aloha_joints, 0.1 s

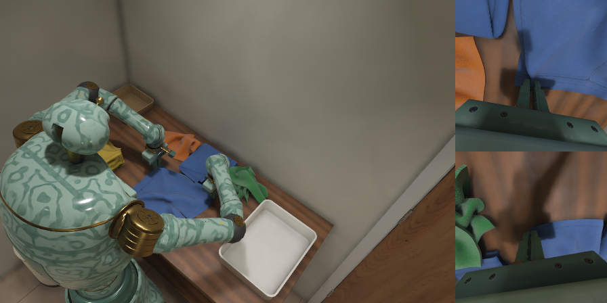R joints 64 31 -73 88 95 -106 -3, 502 -168 36, 0 0 -100, -100 0 0, 4. L joints 90 29 -112 99 100 -77 6, 449 124 36, 0 0 -100, -100 0 0, 7. Torso joints 320. Base. Camera -179 -615 1249, 57 34 -75, 61 -78 10
[1.568, 0.499, -1.959, 1.731, 1.739, -1.351, 0.112, 0.07, 1.124, 0.550, -1.275, 1.539, 1.661, -1.847, -0.056, 0.03, 0.320, 0.000, 0.000, 0.000]

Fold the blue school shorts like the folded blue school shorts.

[1.620, 0.516, -1.949, 1.776, 1.793, -1.390, 0.132, 0.05, 1.174, 0.566, -1.277, 1.581, 1.735, -1.905, -0.004, 0.05, 0.320, 0.000, 0.000, 0.000]
